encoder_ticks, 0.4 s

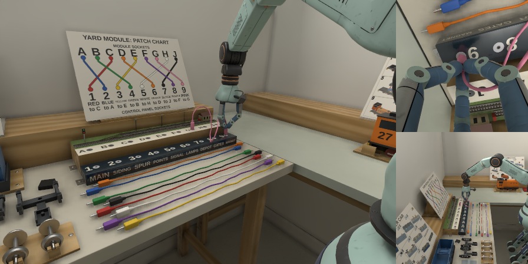R joints 21 47 72 4 53 -69, 560 -223 74, 1 0 -100, 69 72 1, 3, tips 0 -8 145, 10 5 145, -8 5 146. Torso joints 271. Base. Camera -39 349 326, 76 -56 -33, -58 -81 4
2289,2584,2869,2092,2648,1259,3,0,-8,145,10,5,145,-8,5,146,271,0,0,2048

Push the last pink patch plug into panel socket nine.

2289,2593,2869,2091,2642,1259,0,0,-5,144,5,3,143,-2,1,143,271,0,0,2048
